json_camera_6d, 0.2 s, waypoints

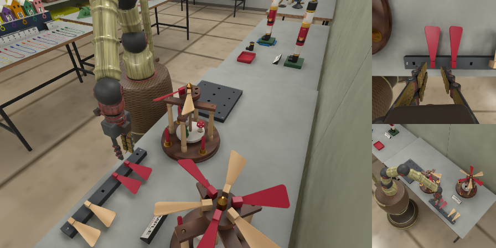R -238 105 835, -3 72 69, -45 61 -66, 34. Base. Camera 726, -3 -75 -66
{"arm": {"position": [-0.238, 0.105, 0.835], "rotation": [0.894, 0.328, -0.305, -0.447, 0.606, -0.658], "gripper": 0.034}, "base": [0.000, 0.000, 0.000]}

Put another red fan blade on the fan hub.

{"arm": {"position": [-0.237, 0.121, 0.852], "rotation": [0.908, 0.307, -0.287, -0.418, 0.608, -0.675], "gripper": 0.034}, "base": [0.000, 0.000, 0.001]}
